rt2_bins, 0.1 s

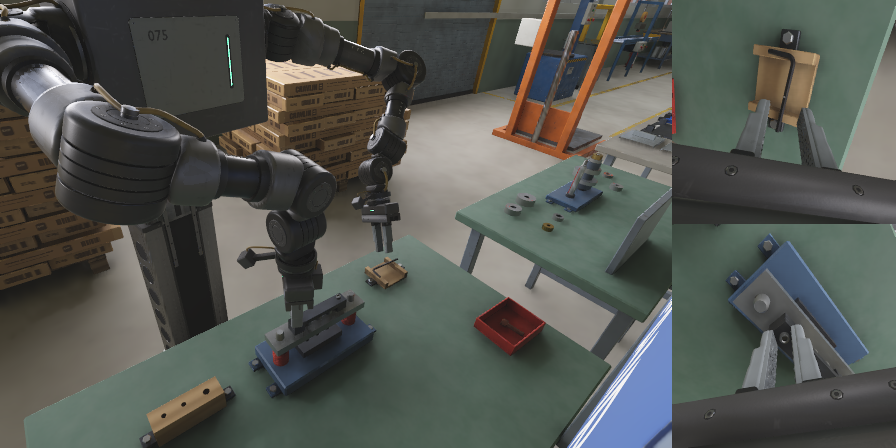R 476 -62 132, 0 0 -100, -79 61 0, 16. L 426 318 62, 45 -25 -86, -84 22 -50, 30. Base. Camera 828 -402 670, -52 65 -55, 75 66 6

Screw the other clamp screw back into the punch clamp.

0 128 128 128 128 128 172 217 128 128 128 128 128 128 186 128 128 128
